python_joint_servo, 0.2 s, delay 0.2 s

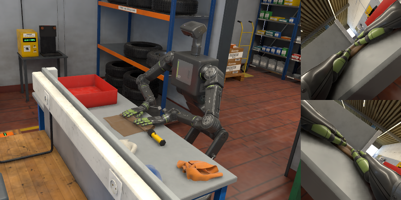R joints 27 42 -79 116 -38 -55 88, 427 -67 804, 53 18 -83, 79 26 56, 29, tips 56 104 73, 27 144 97, 4 153 102, -17 145 98, -40 123 85. L joints 34 37 -90 118 -38 -73 93, 411 58 804, 54 -10 -84, -82 15 -55, 30, tips 55 -104 74, 27 -144 97, 4 -153 102, -18 -145 98, -40 -123 85. Torso joints 431. Base. Camera 1341 1493 1670, -52 -78 -36, -85 53 8
right.servo_j([0.479, 0.732, -1.386, 2.026, -0.666, -0.957, 1.537])
right.gripper.move(0.029)
right.move_thumb(0.056, 0.104, 0.073)
right.move_index(0.027, 0.144, 0.097)
right.move_middle(0.004, 0.153, 0.102)
right.move_ring(-0.017, 0.145, 0.098)
right.move_little(-0.040, 0.123, 0.085)
left.servo_j([0.587, 0.645, -1.579, 2.051, -0.662, -1.273, 1.619])
left.gripper.move(0.030)
left.move_thumb(0.055, -0.104, 0.074)
left.move_index(0.027, -0.144, 0.097)
left.move_middle(0.004, -0.153, 0.102)
left.move_ring(-0.018, -0.145, 0.098)
left.move_little(-0.040, -0.123, 0.085)
torso.move(0.431)
base.move(0.000, 0.000, 0.000)

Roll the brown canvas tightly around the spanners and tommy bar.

right.servo_j([0.499, 0.720, -1.375, 1.995, -0.638, -0.936, 1.528])
right.gripper.move(0.030)
right.move_thumb(0.055, 0.104, 0.075)
right.move_index(0.027, 0.143, 0.097)
right.move_ring(-0.018, 0.145, 0.097)
right.move_little(-0.040, 0.122, 0.085)
left.servo_j([0.610, 0.635, -1.556, 2.012, -0.622, -1.236, 1.614])
left.move_thumb(0.055, -0.104, 0.075)
left.move_index(0.026, -0.144, 0.097)
left.move_ring(-0.018, -0.145, 0.097)
